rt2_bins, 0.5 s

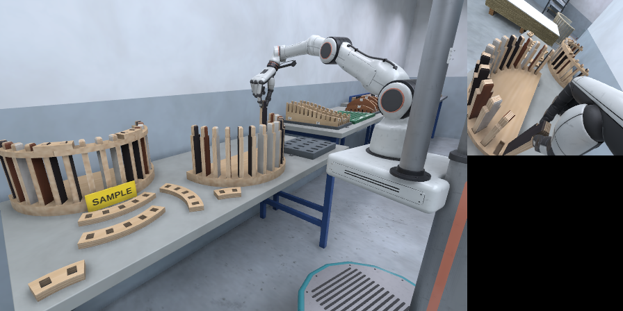R 742 40 255, 1 2 -100, -16 99 2, 6, tips 22 47 176, 23 86 178, 9 64 90, -14 61 80, -31 60 72. Base. Camera -341 849 402, 83 -47 -31, -50 -87 -2

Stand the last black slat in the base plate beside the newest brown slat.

0 117 127 120 130 128 126 255 128 128 128 128 129 128 128 128 128 128 128 128 128 128 128 128 128 128
